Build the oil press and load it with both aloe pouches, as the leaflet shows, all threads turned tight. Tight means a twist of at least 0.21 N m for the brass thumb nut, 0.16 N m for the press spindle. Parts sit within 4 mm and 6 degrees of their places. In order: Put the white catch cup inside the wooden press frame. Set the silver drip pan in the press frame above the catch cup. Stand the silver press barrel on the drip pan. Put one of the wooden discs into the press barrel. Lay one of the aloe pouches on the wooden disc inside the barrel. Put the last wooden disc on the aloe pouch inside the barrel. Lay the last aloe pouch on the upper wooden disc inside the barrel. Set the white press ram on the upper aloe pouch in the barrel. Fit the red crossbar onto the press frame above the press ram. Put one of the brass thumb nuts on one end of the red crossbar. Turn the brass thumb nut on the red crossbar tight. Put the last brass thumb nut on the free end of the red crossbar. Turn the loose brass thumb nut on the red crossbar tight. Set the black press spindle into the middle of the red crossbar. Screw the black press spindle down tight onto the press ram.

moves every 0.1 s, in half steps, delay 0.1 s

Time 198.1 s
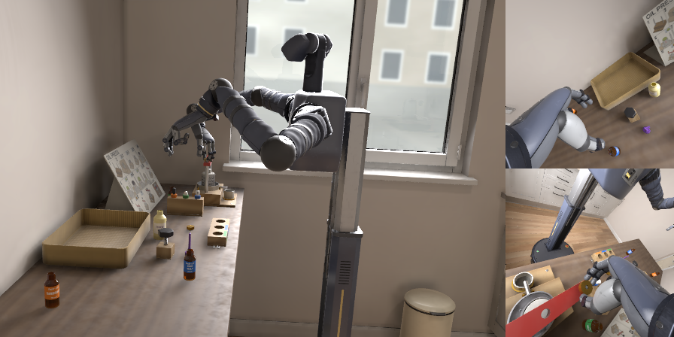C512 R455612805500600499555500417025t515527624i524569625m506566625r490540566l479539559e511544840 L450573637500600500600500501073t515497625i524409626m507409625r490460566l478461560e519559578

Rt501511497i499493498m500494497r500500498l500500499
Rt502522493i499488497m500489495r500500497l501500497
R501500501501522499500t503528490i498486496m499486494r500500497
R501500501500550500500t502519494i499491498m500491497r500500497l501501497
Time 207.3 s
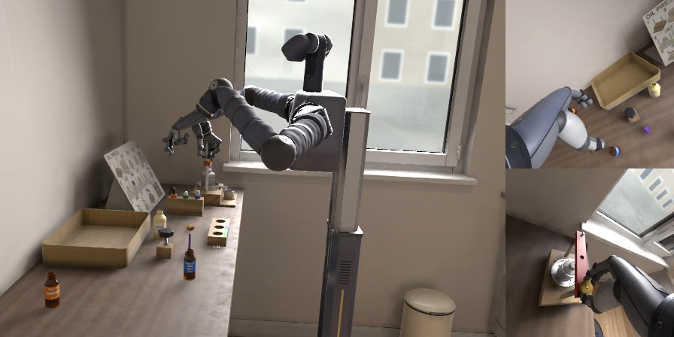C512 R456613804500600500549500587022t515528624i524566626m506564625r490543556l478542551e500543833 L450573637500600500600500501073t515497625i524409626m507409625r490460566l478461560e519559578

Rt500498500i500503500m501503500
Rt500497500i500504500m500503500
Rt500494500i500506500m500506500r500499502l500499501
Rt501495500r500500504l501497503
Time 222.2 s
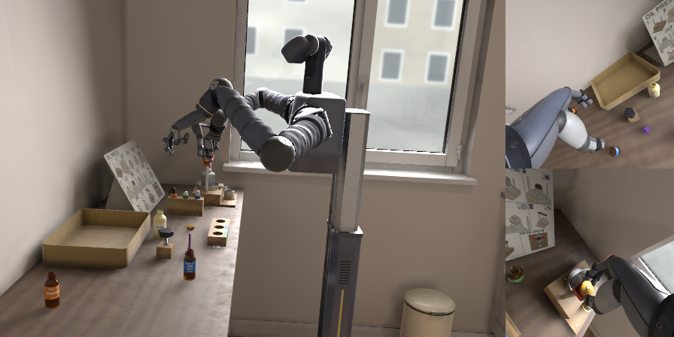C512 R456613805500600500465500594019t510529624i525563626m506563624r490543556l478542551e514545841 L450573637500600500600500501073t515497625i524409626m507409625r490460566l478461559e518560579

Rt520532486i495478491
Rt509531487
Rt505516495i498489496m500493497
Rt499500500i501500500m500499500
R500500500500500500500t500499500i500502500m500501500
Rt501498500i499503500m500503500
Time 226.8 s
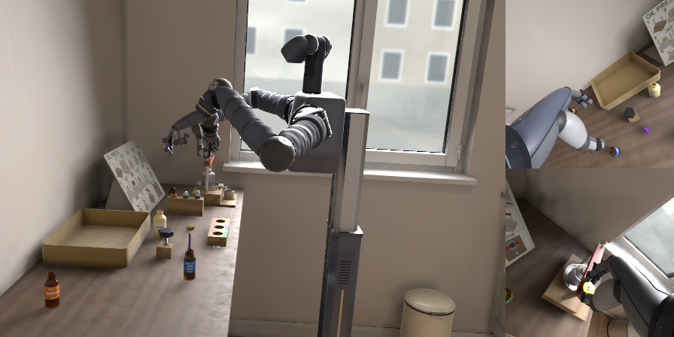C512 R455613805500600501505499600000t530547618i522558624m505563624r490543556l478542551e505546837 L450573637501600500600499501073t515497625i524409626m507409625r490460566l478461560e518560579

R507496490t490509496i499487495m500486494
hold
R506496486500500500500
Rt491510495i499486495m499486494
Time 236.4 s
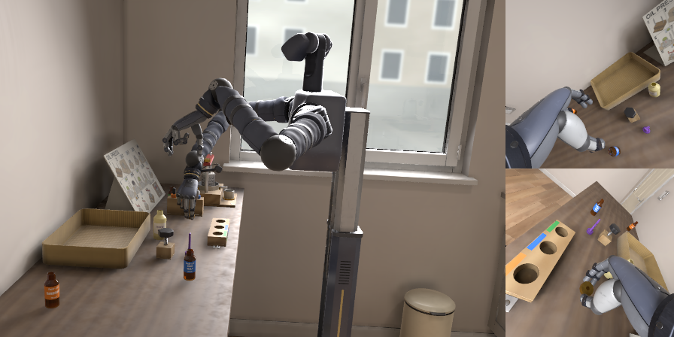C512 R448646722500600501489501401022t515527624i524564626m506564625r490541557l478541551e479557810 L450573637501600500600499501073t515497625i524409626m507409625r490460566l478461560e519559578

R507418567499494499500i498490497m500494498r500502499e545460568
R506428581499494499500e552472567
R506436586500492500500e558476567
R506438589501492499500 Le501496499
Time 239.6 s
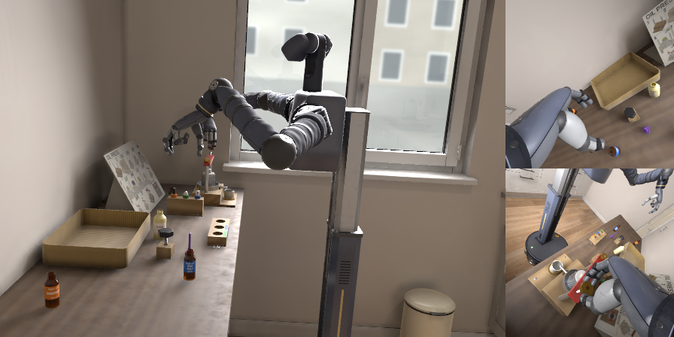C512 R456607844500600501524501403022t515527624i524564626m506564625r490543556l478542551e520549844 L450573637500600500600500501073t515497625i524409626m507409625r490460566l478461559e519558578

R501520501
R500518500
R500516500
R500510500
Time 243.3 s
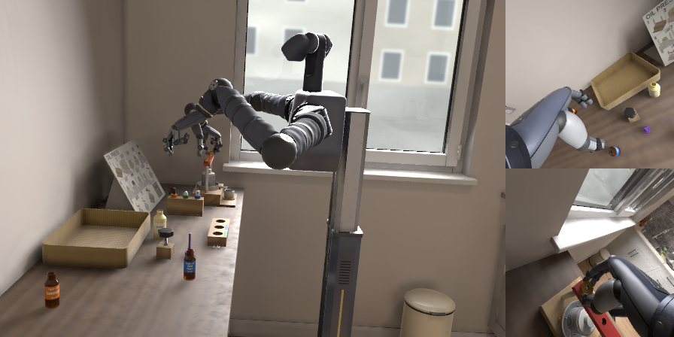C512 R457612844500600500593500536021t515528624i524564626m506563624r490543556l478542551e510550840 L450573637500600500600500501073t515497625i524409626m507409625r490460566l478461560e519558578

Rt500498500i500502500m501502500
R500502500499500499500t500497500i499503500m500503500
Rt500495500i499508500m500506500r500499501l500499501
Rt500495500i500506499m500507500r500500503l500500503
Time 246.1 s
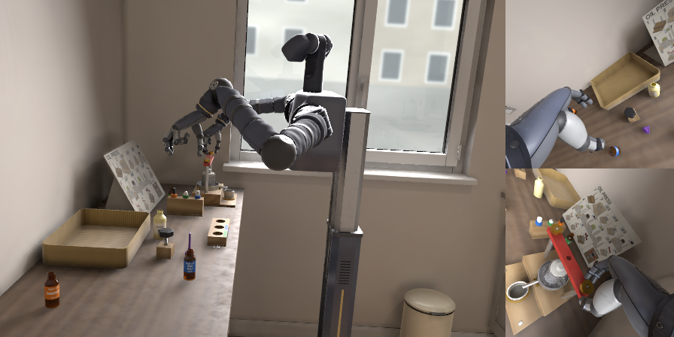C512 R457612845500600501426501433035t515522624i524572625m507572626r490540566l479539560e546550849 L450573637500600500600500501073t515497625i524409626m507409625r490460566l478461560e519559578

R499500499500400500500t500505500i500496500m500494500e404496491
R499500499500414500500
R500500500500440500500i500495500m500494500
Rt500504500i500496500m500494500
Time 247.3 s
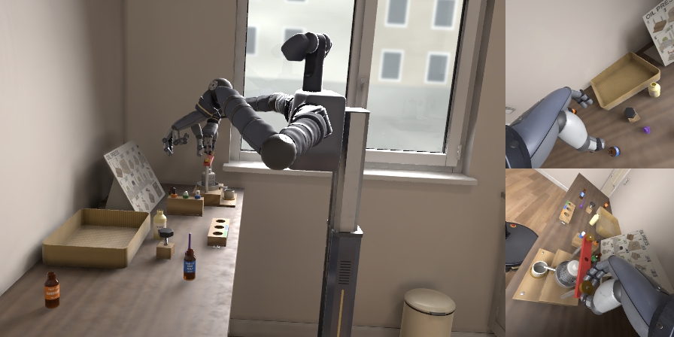C512 R456612845501600501452501412020t514529624i524565625m506563624r491540562l479539556e542550849 L450573637500600500600500501073t515497625i524409626m507409625r490460566l478461560e519558578

R501500499500596500500t504528489r500500497l500500498e583504502 Le501500501
R501500499501588501500l500500498
R500500497501580501500i498485495m500486494r499501497l500501498
R500500497500574500500
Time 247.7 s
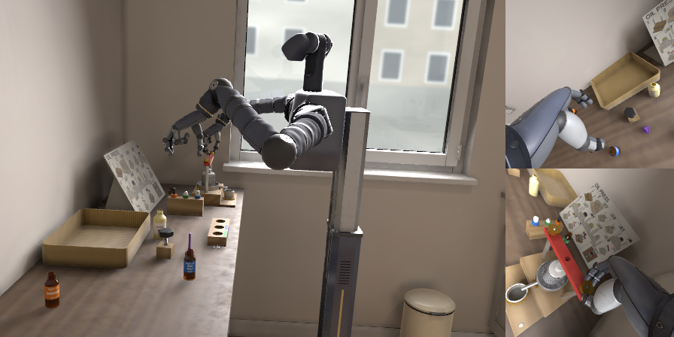C512 R457612845501600501407501464020t514529624i524566625m505563625r491540559l479540553e556550849 L450573637500600500600500501073t515497625i524409626m507409625r490460566l478461560e519558578

R500500497500572500500
R500500497500570500500t505528489r500501499l500501499
R500500497500570500500
R499500499500572500500
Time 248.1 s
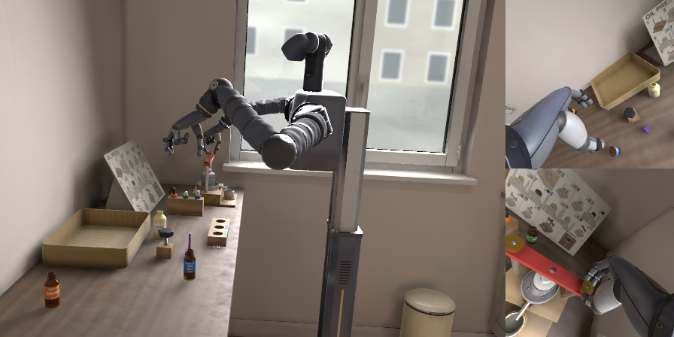C512 R457612845501600499401501517020t513530624i525565625m505563625r490541557l478541552e559549849 L450573637500600500600500501073t515497625i524409626m507409625r490460566l478461560e519558578

R499500499501580499500t506527489r500501499l500501499
R499500499501590499500
R499500499501598499500
R499500499501604499500
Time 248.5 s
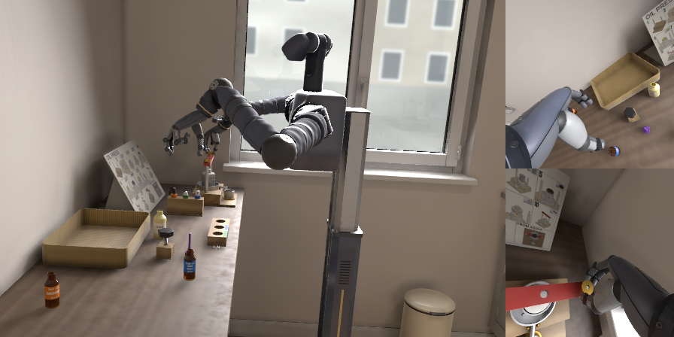C512 R457612845500600499430501572020t514529624i525565625m505563625r490542556l478542551e549549849 L451573637500600500600500501073t515497625i524409626m507409625r490460566l478461560e519558578

R497500500501608499500
R497500500501610499500
R497500500501612499500e394500481
R497500500500612497500
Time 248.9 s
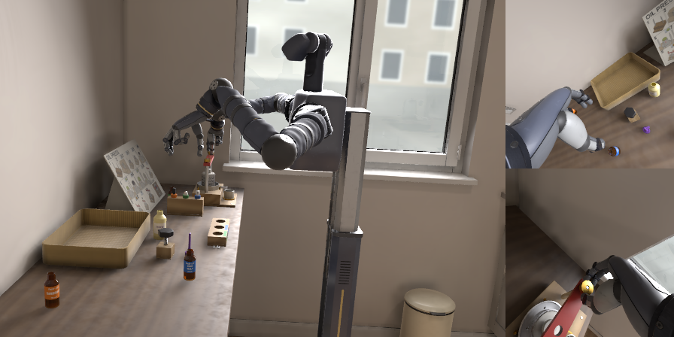C512 R457612844499600499504501600020t514529624i525565625m505563625r490542556l478542551e529550847 L451573637500600500600500501073t515497625i524409626m507409625r490460566l478461560e519558578

R497500500500610497500
R499500501500610497500e425504473
R499500501500602497500e438494474
R499500501500586497500e453488478
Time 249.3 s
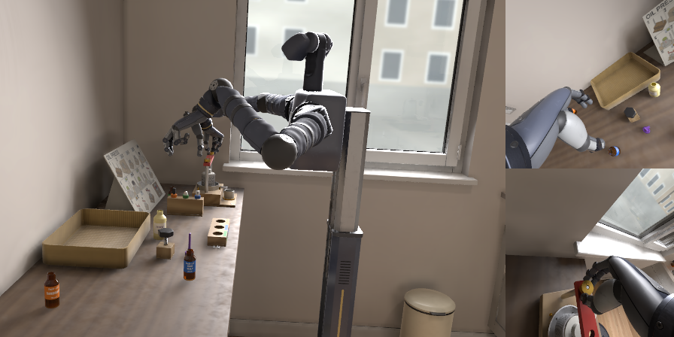C512 R457612844499600500576501565020t514529624i525565625m505563625r490542556l478542551e513551841 L450573637500600500600500501073t515497625i524409626m507409625r490460566l478461559e519558578

R499500501499560499500t502515496i498492498m500493498
Rt500499500i500499500m500499500
R500500503500506500500t500498500i500501500m500501500
Rt501498500i500503500m500503500
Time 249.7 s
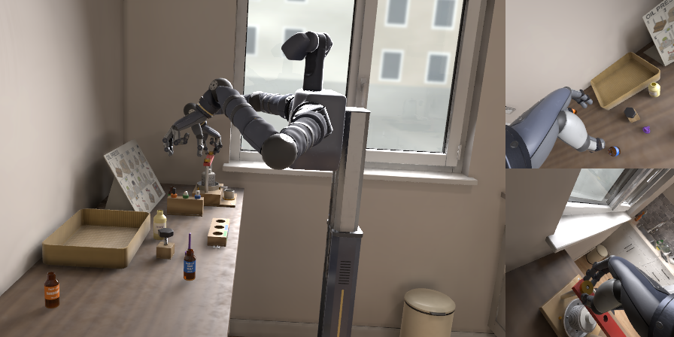C512 R457612844500600500594500535023t514527624i525566625m505564625r490542556l478542551e510550839 L450573637500600500600500501073t515497625i524409626m507409625r490460566l478461560e519558578

Rt501498500i500504500m500504500
Rt501495500i500506500m500506500r500499502l500499501
R500500500i499503500m501506500r500498506l501498505
Rt500497500m501504500r500500505l500499503
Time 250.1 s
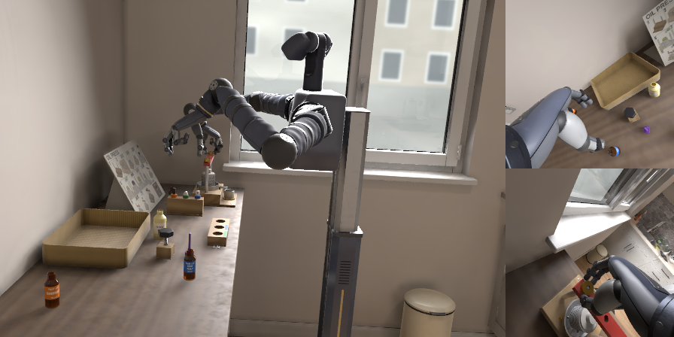C512 R456612845500600500594500535032t515523624i525571625m505569625r490541557l478541552e510550839 L450573637500600500600500501073t515497625i524409626m507409625r490460566l478461559e519558578

R501498499499482499500r500499503l501499505
R501498499499452499500r500500502l501499504e516488507 Le500498500
R500498500500424500500r500500502
R501500501500404500500r500500502l500500502
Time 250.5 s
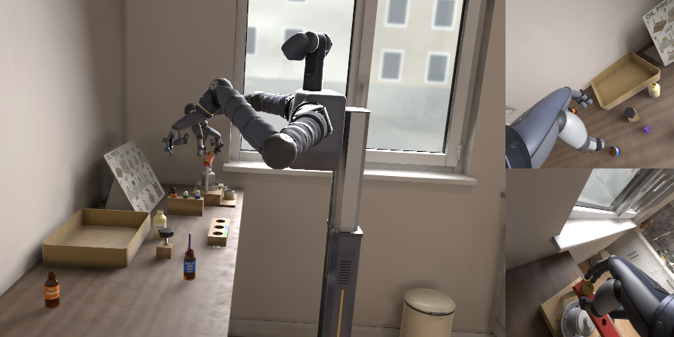C512 R456612844500600500582500557035t515521624i524571625m506572625r490541562l479540558e513548841 L450573637500600500600500501073t515497625i524409626m507409625r490460566l478461559e519558578

R503500500500394500500r500500502
R503498500500392500500r500500502l500500501
R501498501500392500500r500500502
R500500500500390500500
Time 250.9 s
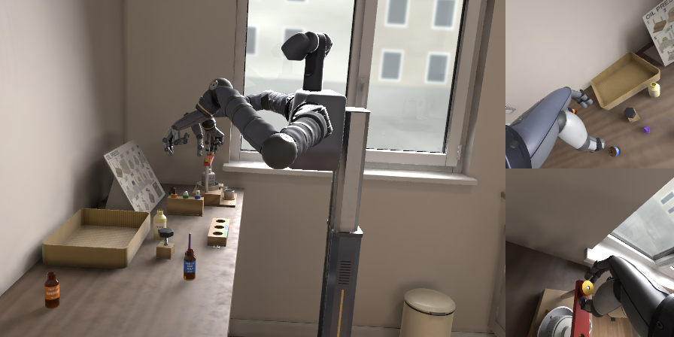C512 R457612845501600500517500599035t515521624i524571625m506572625r490541565l479540559e529548847 L450573637500600500600500501073t515497625i524409626m507409625r490460566l478461560e519558578

R500500500500390500500
R501500501500392500500e605512509
R501500501499394501500
R500500500499398501500
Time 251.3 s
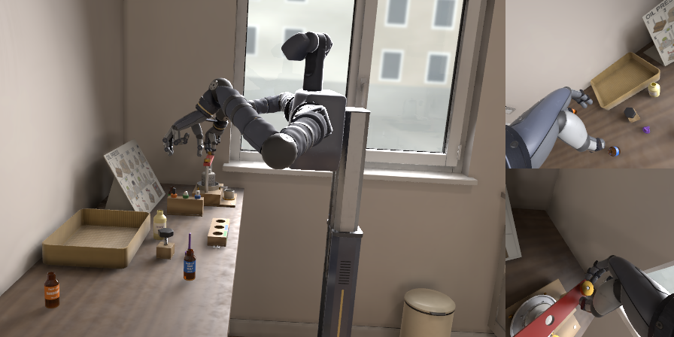C512 R457612845501600501439500579035t515521624i524571625m506572625r490540566l479540559e550551849 L450573637500600500600500501073t515497625i524409626m507409625r490460566l478461559e519558578

R500500500499406501500
R500500503499418501500
R499500504499426501500
R499500504497430500500
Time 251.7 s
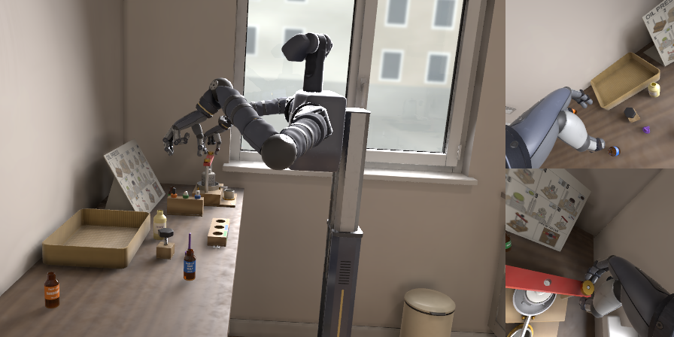C512 R457612844501600501403500523035t515521624i524571625m506572625r490540566l479540559e559550849 L450573637500600500600500501073t515497625i524409626m507409625r490460566l478461560e519558578

R499498501499430501500
R499500501500430500500
R499500501500428500500
R500500500500420500500
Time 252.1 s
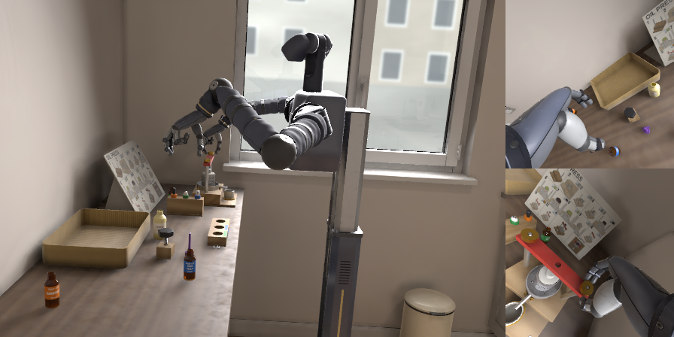C512 R457612845501600501404501471035t515521624i524571625m506572625r490540566l479540559e556550849 L450573637500600500600500501073t515497625i524409626m507409625r490460566l478461559e519558578

R499500499499412501500
R499500499499404501500
R499500499500396500500i500499500m500499500
R499498499500404500500t500504500i500496500m500495500
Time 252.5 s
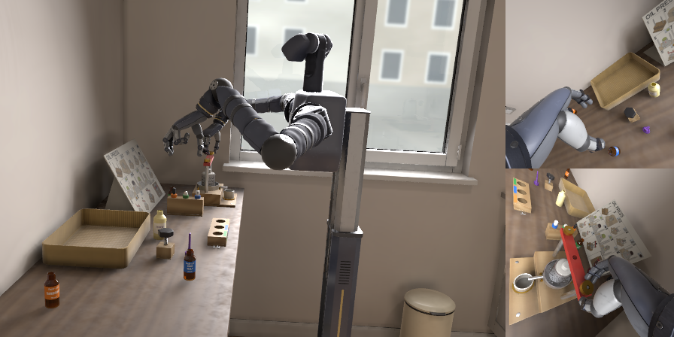C512 R457612845500600500444500417035t515521624i524571625m506572625r490540566l479540559e539550849 L450573637500600500600500501073t515497625i524409626m507409625r490460566l478461560e519558578

R499498499500418500500e417496487
R500500497500446500500i500496500m500495500
Rt500503500i500496500m500495500
Rt500500501i500496500m500495500
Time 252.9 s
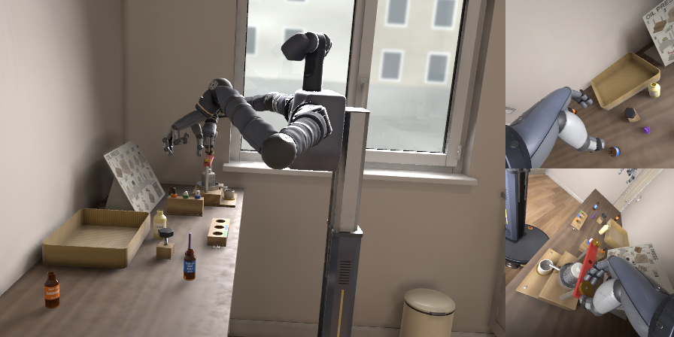C512 R456612844499600499492499400027t515525624i524567625m506566625r490540566l479540559e528550847 L450573637500600500600500501073t515497625i524409626m507409625r490460566l478461560e519558578

Rt500498500i500496500m500495500
Rt501503500i500499500m500499500
R501500501500522500500t502515496i499494498m500494497r500500498l500500499
R501500501500550500500t503527492i498489496m499489494r500500497l500500497
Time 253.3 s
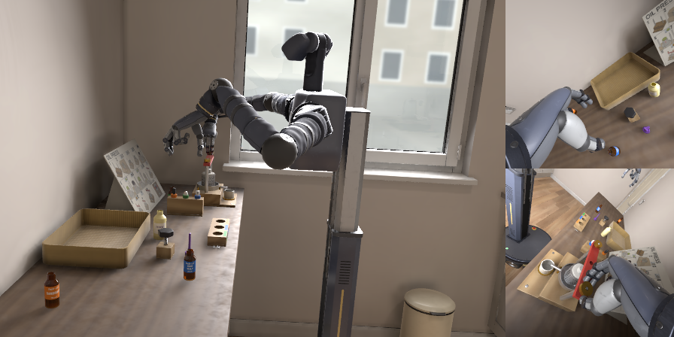C512 R456612844500600500490500401024t515525624i524564625m506563626r490540566l479540559e529550847 L450573637500600500600500501073t515497625i524409626m507409625r490460566l478461559e519558578

R501500501500578500500t504530489i498486495m499486493l501500497
R504500501501598501500r500500497
R504500499501602501500i498485495m500486494r500500497l501501498e595502505
R504500499500594500500t504528490i497484495l500500498
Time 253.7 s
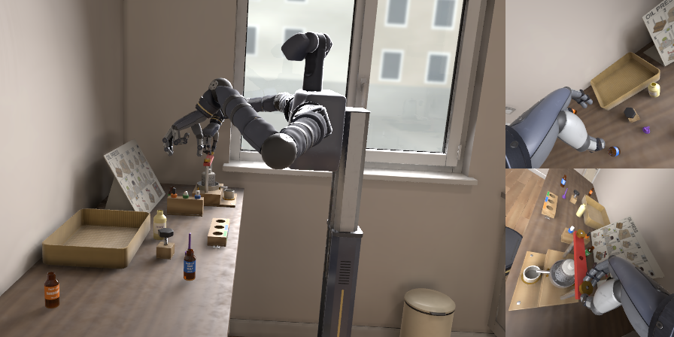C512 R456612845500600501434500425020t514528624i524564625m505562625r490540562l479540556e548550849 L450573637500600500600500501073t515497625i524409626m507409625r490460566l478461560e519558578

R503500497500588500500r500500497l500500498e565506498 Le500504500
R503500497500580500500
R503500497500574500500r500501497l500501498
R503500497500570500500
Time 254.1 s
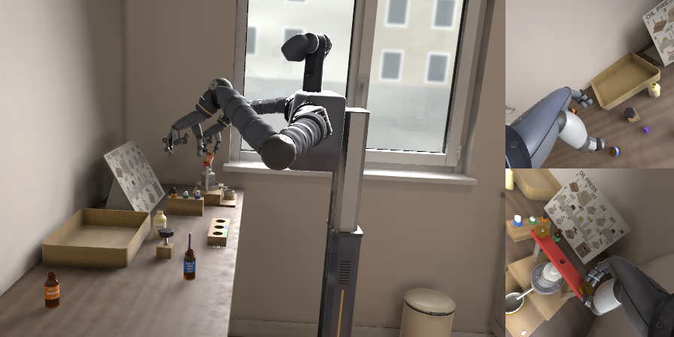C512 R456612845500600500402500479020t513528624i523564625m506562625r491540559l479540554e558550849 L450573637500600500600500501073t515497625i524409626m507409625r490460566l478461559e519558578

R503500497500570500500
R501500496501572499500i498484494r499501499l500501498
R501500496501574499500
R501500496501582499500
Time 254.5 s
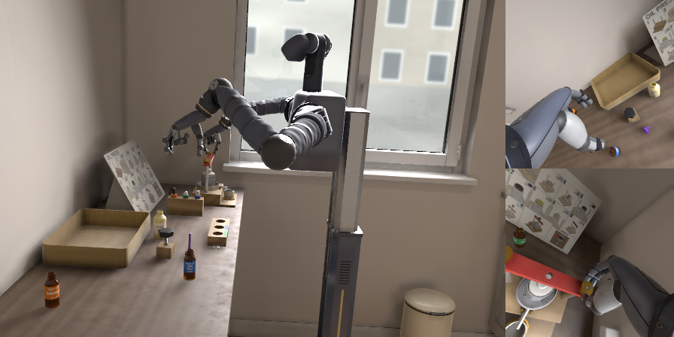C512 R457612845500600500405500532020t513528624i524564625m506562625r490542557l478541551e558549849 L450573637500600500600500501073t515497625i524409626m507409625r490460566l478461559e519558578

R501500496501590499500r500501499
R501500496501598499500
R500500497501606499500
R500500497501610499500e394504492
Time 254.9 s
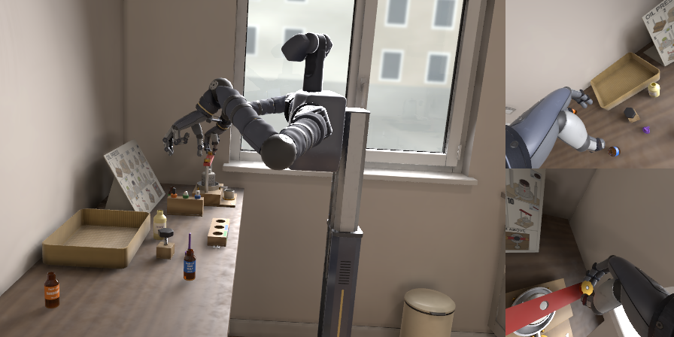C512 R457612845500600499448500585020t514528624i524563625m506562625r490543556l478542551e543550849 L450573637500600500600500501073t515497625i524409626m507409625r490460566l478461559e519558578

R499500496501612499500
R497500497501612499500e397500478 Le501496499
R497500497500610497500
R499500499500610497500
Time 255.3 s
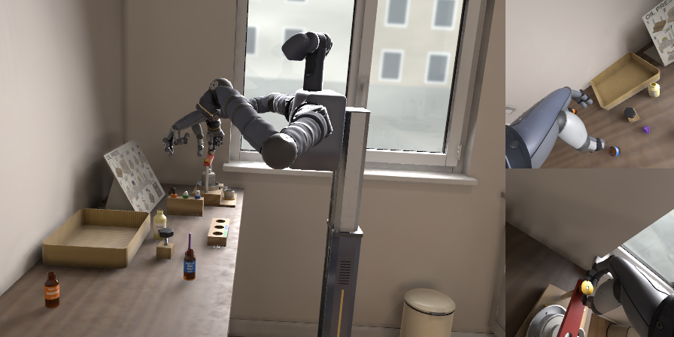C512 R457612845499600500529501596020t513528624i524563625m506562625r490543556l478542551e523551845 L451573637500600500600500501073t515497625i524409626m507409625r490460566l478461559e519558578

R499500499500610497500e431504473
R499500499500600497500t506529489e442490476
R499500499500582497500t505526491i497486495m500487495e455484480
R497498500499552499500t502512497i499494498m500494498 Le499504501
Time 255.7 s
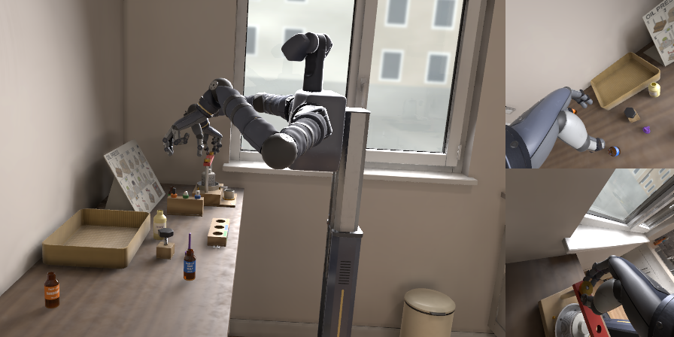C512 R457612844500600500587500549020t514528624i524563625m506562625r490543556l478542551e511549840 L450573637500600500600500501073t515497625i524409626m507409625r490460566l478461559e519558578

Rt499500500i501500500m499500500
R499500501500504500500t499498500i500501500m499501500
Rt500497500i500502500m500502500
Rt500497500i500504500m500504500
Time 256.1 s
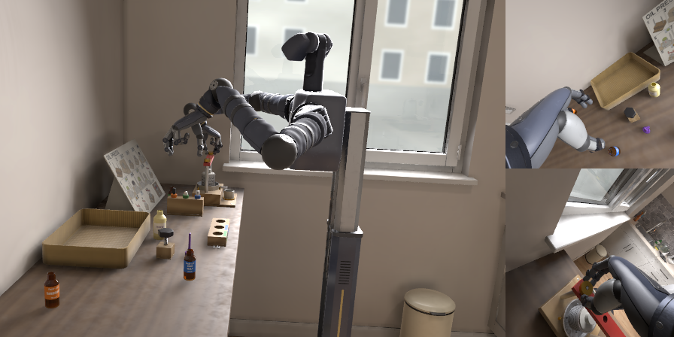C512 R457612844500600500594500535024t513525624i524565625m506564625r490543556l478542551e509549839 L450573637500600500600500501073t515497625i524409626m507409625r490460566l478461559e519558578

Rt501495500i500506500m501508499r500498502l500499501
Rt501497500r500498506l500498505
Ri499503500m500504500r500500505l500499504
R501500499500498500500t501500500r500500503l501498504
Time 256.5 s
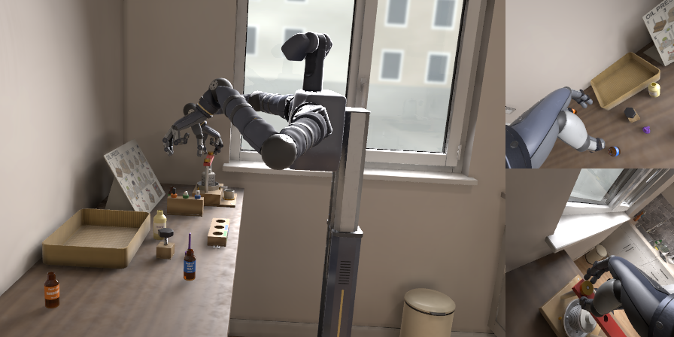C512 R457612844500600500594500535035t514521624i524571625m506572625r490541560l478540554e509549839 L450573637500600500600500501073t515497625i524409626m507409625r490460566l478461559e519558578

R501500499500476500500r500500502l501499504
R500500500500448500500r500500502l501499504
R501498501500422500500r500500502
R501498501500402500500r500500502e551488523 Le500498500
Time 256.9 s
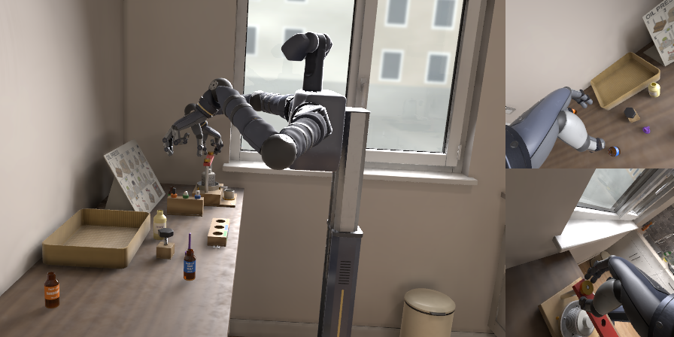C512 R456612844500600500581500559036t515521624i524572625m506572625r490541563l479539559e514549841 L450573637500600500600500501073t515497625i524409626m507409625r490460566l478461559e519558578

R503500500500394500500r500500502
R501500499499394501500
R501500501499394501500r500499501
R500500503500392500500r500499501
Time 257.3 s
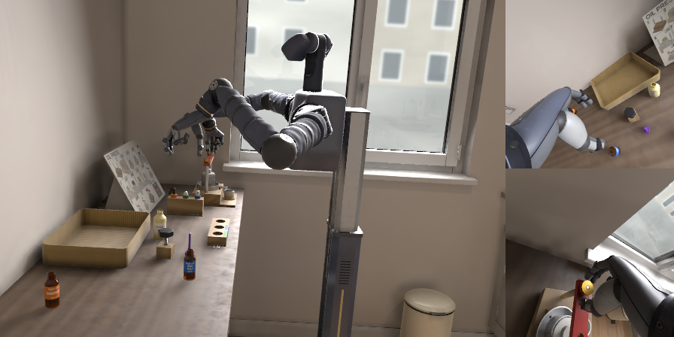C512 R457612844500600499515501599036t515521624i524572625m506572625r490541565l479539559e530548847 L450573637500600500600500501073t515497625i524409626m507409625r490460566l478461560e519558578

R500500500500392500500
R500500500499392501500
R501500501499394501500e598512502
R501500501499398501500
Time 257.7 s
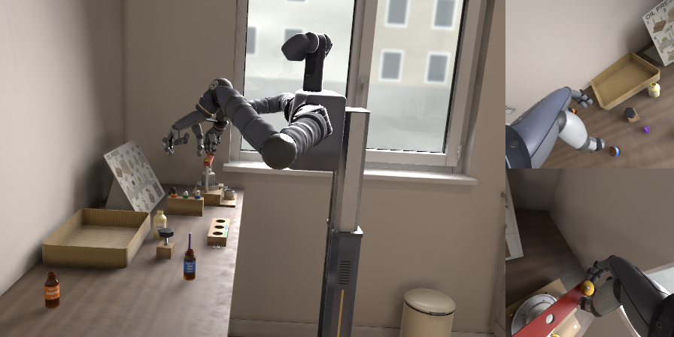C512 R457612844501600500438501578036t515521624i524572625m506572625r490540566l479539559e551551849 L450573637500600500600500501073t515497625i524409626m507409625r490460566l478461560e519558578

R500500500499408501500
R499500501499420501500
R497500503499426501500
R499500504499430501500
